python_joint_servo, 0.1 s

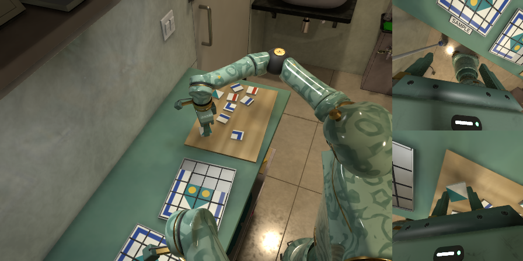R joints 118 52 -100 91 -118 110 -21, 565 -312 914, -1 0 -100, 42 -91 0, 43. L joints 152 48 -111 102 164 -122 93, 477 250 1087, 1 0 -100, 1 -100 0, 110. Torso joints 199. Base. Camera 391 454 1801, 17 -64 -75, -98 -18 -8
right.servo_j([2.055, 0.905, -1.746, 1.595, -2.053, 1.919, -0.371])
right.gripper.move(0.043)
left.servo_j([2.649, 0.834, -1.937, 1.782, 2.863, -2.123, 1.631])
left.gripper.move(0.110)
torso.move(0.199)
base.move(0.000, 0.000, 0.000)

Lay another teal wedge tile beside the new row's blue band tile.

right.servo_j([2.035, 0.810, -1.719, 1.618, -2.044, 1.907, -0.093])
right.gripper.move(0.039)
left.servo_j([2.646, 0.835, -1.936, 1.782, 2.860, -2.121, 1.629])
